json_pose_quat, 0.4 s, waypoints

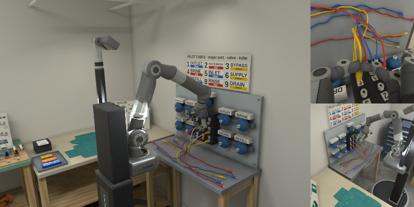R 556 6 248, 12 31 -94, 10 94 32, 0, tips 0 -14 157, 30 103 173, 0 4 160, -30 94 176. Base. Camera -611 -1155 810, 56 80 -23, 81 -58 -4
{"arm": {"position": [0.556, 0.006, 0.248], "rotation": [0.050, 0.059, 0.984, 0.161], "gripper": 0.000, "thumb": [0.000, -0.014, 0.157], "index": [0.030, 0.103, 0.173], "middle": [0.000, 0.004, 0.160], "ring": [-0.030, 0.094, 0.176]}, "base": [0.000, 0.000, 0.000]}

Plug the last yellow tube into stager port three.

{"arm": {"position": [0.585, 0.028, 0.246], "rotation": [0.041, 0.010, 0.985, 0.170], "thumb": [0.000, -0.003, 0.150], "index": [0.030, 0.108, 0.170], "middle": [0.000, -0.016, 0.146]}}
